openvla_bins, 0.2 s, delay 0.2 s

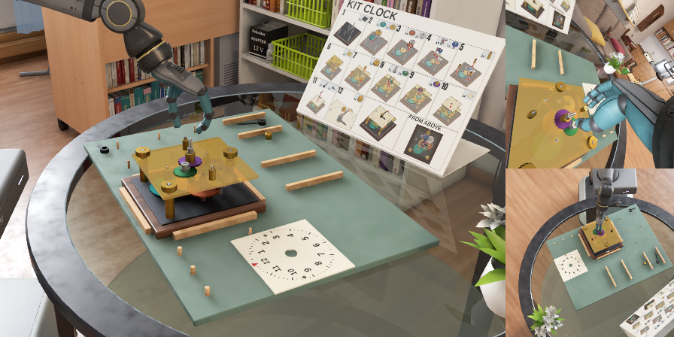R -111 -79 1115, -2 87 48, 95 17 -25, 31, tips 12 18 105, 20 61 106, 5 61 105. Base. Camera 649, 3 -87 -49

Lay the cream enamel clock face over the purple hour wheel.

128 128 128 128 128 128 97 128 128 128 128 128 128 128 128 128 129 105 136
